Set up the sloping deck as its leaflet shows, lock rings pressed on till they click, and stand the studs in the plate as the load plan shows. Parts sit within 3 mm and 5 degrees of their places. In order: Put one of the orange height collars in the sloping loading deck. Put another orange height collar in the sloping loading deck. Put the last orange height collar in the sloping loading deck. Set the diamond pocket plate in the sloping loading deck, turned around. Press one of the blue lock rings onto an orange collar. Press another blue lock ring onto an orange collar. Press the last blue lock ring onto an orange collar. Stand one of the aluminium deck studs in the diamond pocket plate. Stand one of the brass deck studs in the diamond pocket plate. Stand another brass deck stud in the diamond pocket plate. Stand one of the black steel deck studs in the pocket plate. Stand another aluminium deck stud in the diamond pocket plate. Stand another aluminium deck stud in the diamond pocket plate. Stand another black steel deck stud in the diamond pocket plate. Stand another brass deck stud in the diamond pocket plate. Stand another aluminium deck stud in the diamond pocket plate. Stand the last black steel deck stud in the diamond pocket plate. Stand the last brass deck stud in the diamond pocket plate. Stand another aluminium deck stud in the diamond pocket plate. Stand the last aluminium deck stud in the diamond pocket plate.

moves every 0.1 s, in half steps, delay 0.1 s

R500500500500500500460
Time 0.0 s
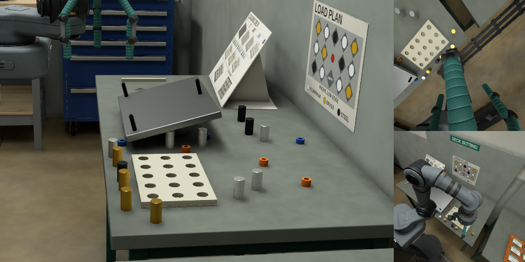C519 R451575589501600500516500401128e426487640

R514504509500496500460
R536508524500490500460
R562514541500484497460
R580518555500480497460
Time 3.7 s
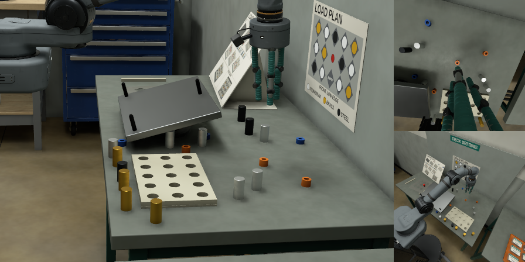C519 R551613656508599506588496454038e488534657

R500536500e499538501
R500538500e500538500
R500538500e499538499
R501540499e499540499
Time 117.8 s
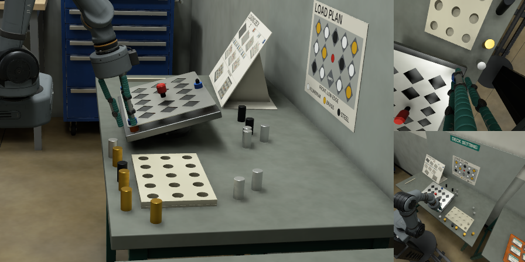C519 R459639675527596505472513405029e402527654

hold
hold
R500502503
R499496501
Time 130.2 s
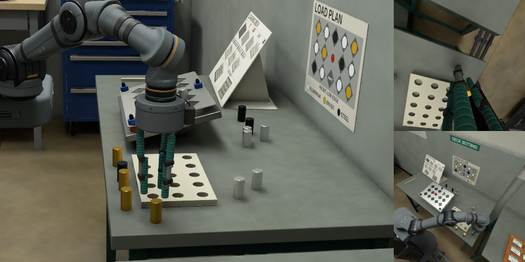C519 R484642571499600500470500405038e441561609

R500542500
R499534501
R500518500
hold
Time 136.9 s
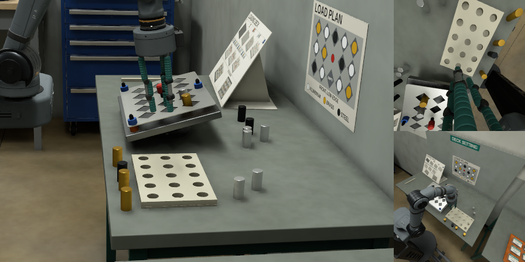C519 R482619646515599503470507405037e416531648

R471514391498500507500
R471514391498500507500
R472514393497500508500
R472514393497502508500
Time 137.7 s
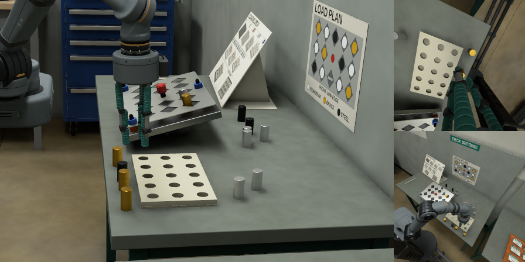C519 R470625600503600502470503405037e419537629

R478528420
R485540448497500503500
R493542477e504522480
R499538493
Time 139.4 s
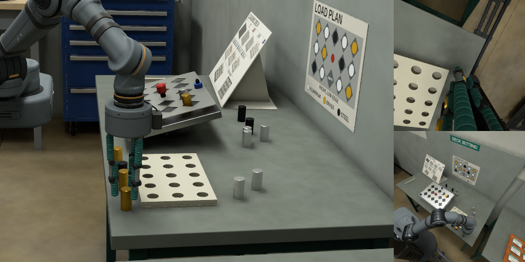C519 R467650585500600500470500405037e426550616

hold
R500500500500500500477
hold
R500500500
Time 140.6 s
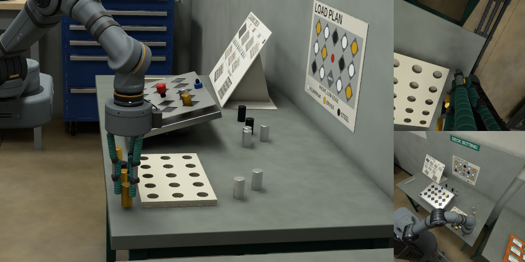C519 R467646586500600500470500405024e425549617

R510448588500500497500
R511458604500500497500
R512462608502500496500
R511464609504500496500
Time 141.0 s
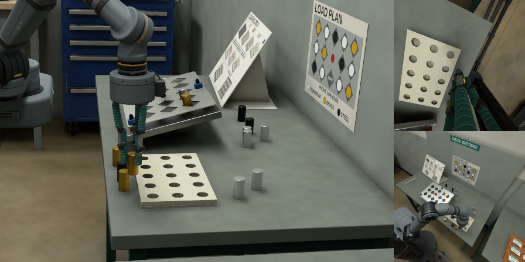C519 R469635604503600499470500405024e420539628

R511464609504500496500
R512464608502500496500
R512464608502500496500
R511464609502500496500
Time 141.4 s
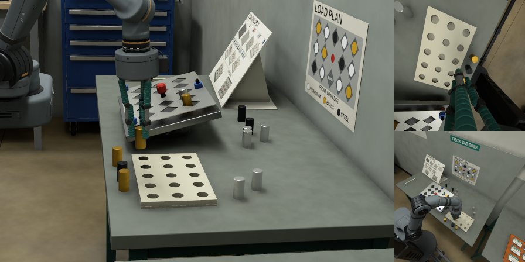C519 R471628628507600500470502405024e415533640

R511466609502500496500
R511468609503500497500
R511468609504500496500
R512470608503500494500
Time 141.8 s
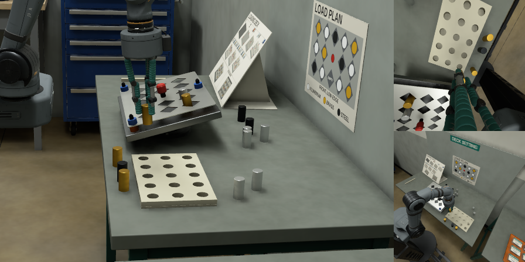C519 R473621651510600501469504405024e411529648

R511472609502500496500
R510474612502500496500
R512476611503500494500
R511478609503500494500
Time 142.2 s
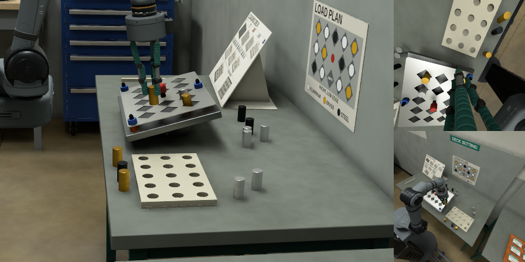C519 R475615674513599502469506405024e412528655

R510480612502498496500
R510482612500498494500
R510484612502500493500
R510486612503500494500
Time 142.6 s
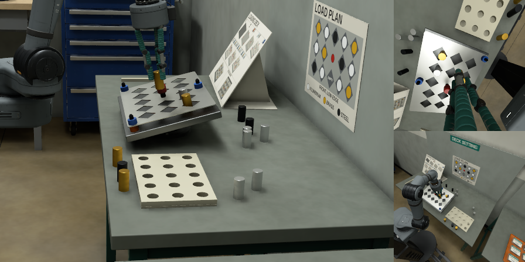C519 R478611698517599502470507405024e417528663

R510486612503500494500
R512488614503500494500
R510486612503498494500e535516565
R509486611502498493500e534520572
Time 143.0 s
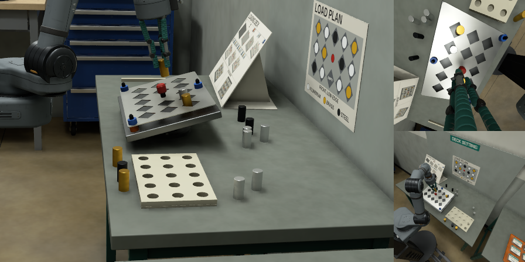C519 R480608722520598503470509405024e425529676

R509488611502500493500e531522575
R512496608503500494500
R515510597503500494500
R517532566
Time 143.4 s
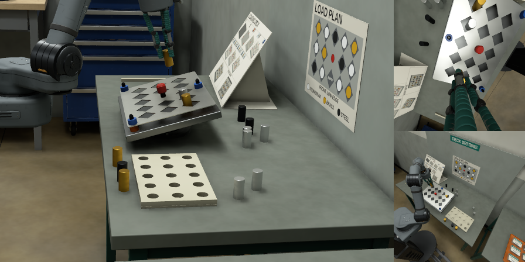C519 R483607745524597504470511405024e432534693

R517548533
R514548509501498499500
R511538501
R506522497
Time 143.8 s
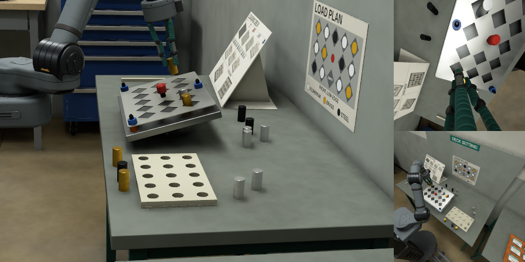C519 R486616753525597504471511405024e436538701

hold
hold
hold
hold
R504512499
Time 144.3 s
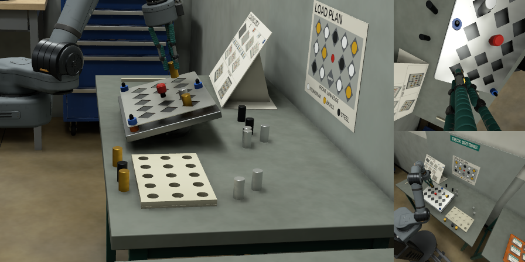C519 R486618752525597504471512405024e436539701

R510526499
R510532499
R504528499
R500520500
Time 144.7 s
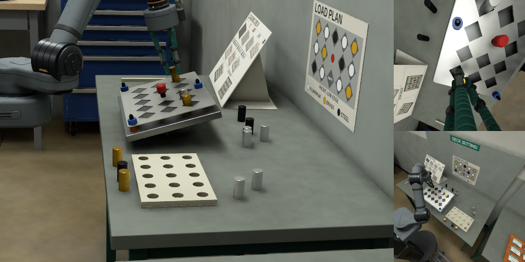C519 R488623752525597504471511405024e438541702

R500516500501500499515
R500510500500500500510
hold
hold
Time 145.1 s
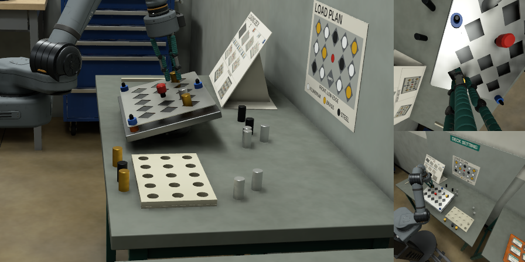C519 R488626752526597504471512405030e438542703

hold
hold
R492466497
R490436492500500500504
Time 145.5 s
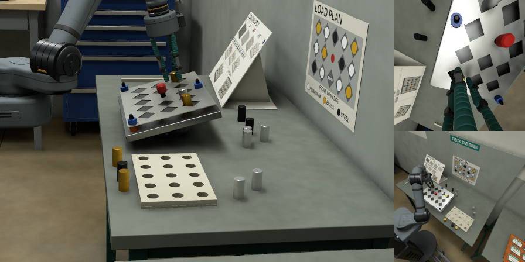C519 R488626752525597504471511405034e438542703

R517432480501500501500
R553450463500500506500
R582472450498500507500
R592490446498500507500
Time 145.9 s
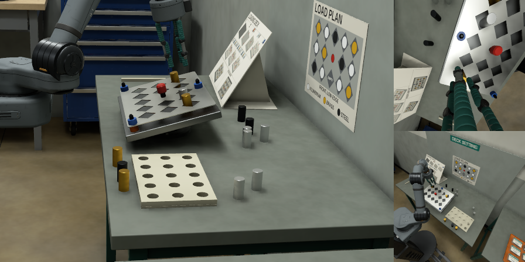C519 R494613747523597505471511405038e439538699

R593500445498500507500
R596508445498500507500
R594518446497500506500
R592528449498502504500
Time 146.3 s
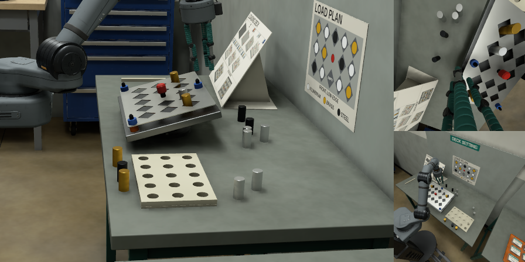C519 R514613735517598504471509405038e452542698

R589534449498502504500
R589538449498500504500
R589542449498500504500
R583546451498500504500
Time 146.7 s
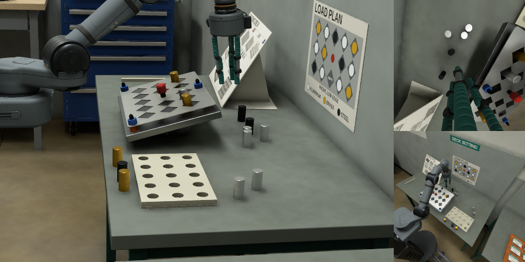C519 R533621724512599503470506405038e468552699

R562550465
R541552479500500500500
R522546491e520536495
R511538498
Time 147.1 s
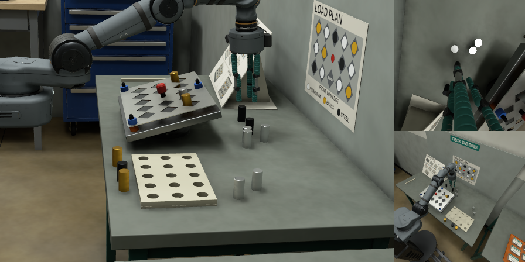C519 R544631718509600503470505405038e481565700

R504522502
hold
hold
hold
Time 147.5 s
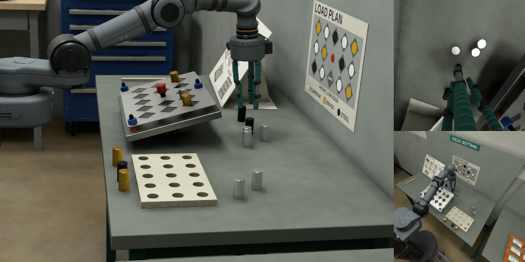C519 R545635718510599502470505405038e482568700

hold
R503522503
R503542506497500500500
R504552504
R506546503
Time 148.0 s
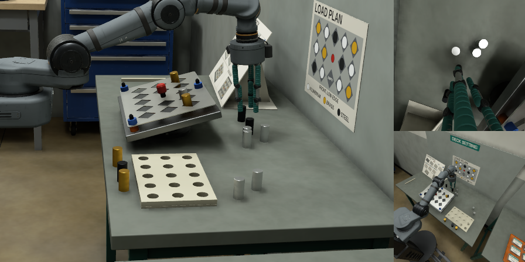C519 R546640718510599502470505405038e482570700

R504540502
R503530500
R503518500
hold
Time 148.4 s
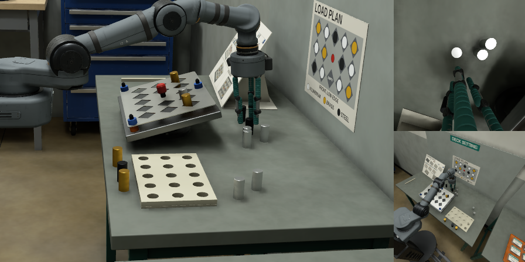C519 R547648719510599501470504405038e483574700

hold
R500500500500500500476
hold
hold
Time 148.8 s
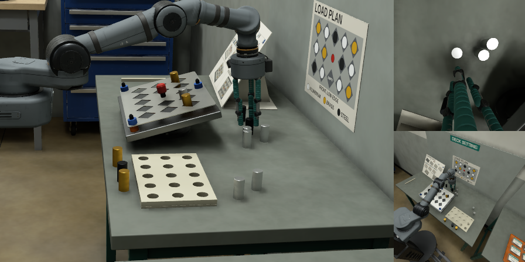C519 R547649719510599501470504405037e484574700

hold
hold
hold
hold
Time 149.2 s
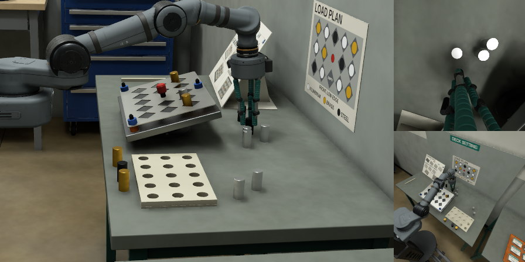C519 R547649719510599501470504405025e484574700

hold
R493466501
R482430501501498499500
R462408500500492494500
R442406499499486493500e438420473
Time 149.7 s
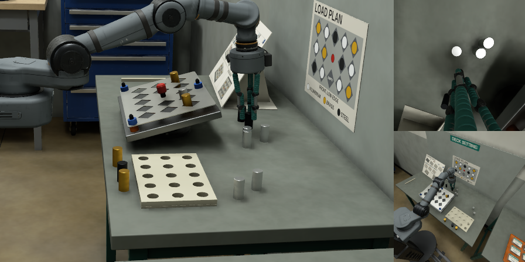C519 R545643719511599502471505405025e481569699

R432406500499482493500e428424468
R429410500499482493500
R426416502499482493500
R419420503499480493500
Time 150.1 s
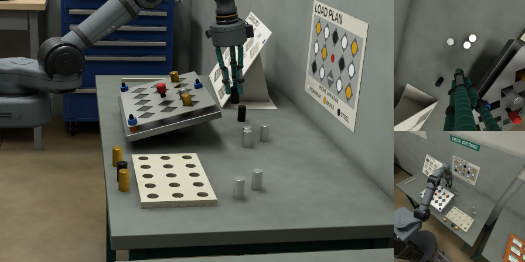C519 R532623719518598503482506402025e466553693

R414428503498478491500
R408438503499476490500
R399456502499474490500
R394474502499472490500
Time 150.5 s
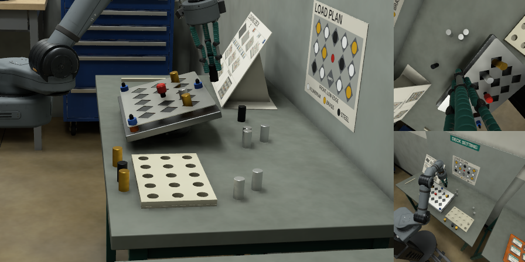C519 R514608720525597505499505400025e446539685

R398494504498472489500
R411512506498472489500
R447536508499482496500
R484552506500494500500
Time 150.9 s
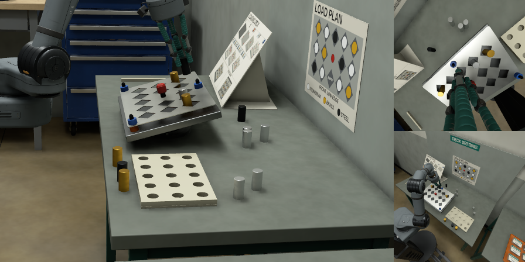C519 R493607720534594509520503402025e426531675

R508552506
R511540506
R506520503
hold
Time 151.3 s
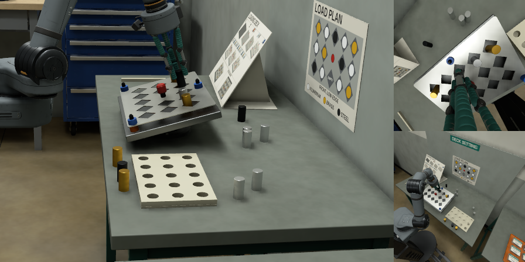C519 R492617722533594510522503402025e426532676

hold
hold
hold
R504512499500500503500
R506526497498500507500
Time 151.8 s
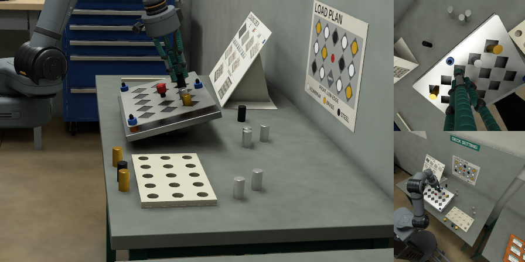C519 R492618722533594510522503403025e427532676

R506532500
R503526500
R499520499
R500516500500500500515
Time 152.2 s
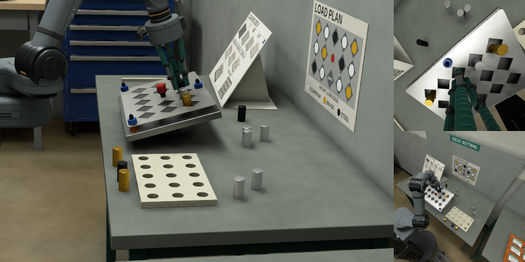C519 R493624722531595509522503402025e430534678

R500510500500500500510
hold
R499500499
hold
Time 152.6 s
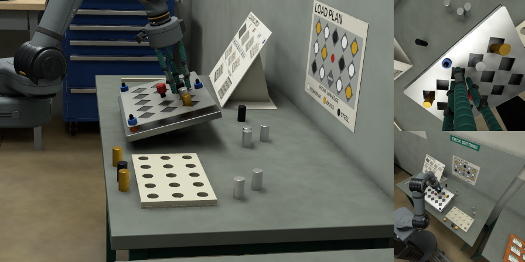C519 R493626722531595509522503402035e430535679

hold
R492468497
R488436490500500500503
R517432477501502504500
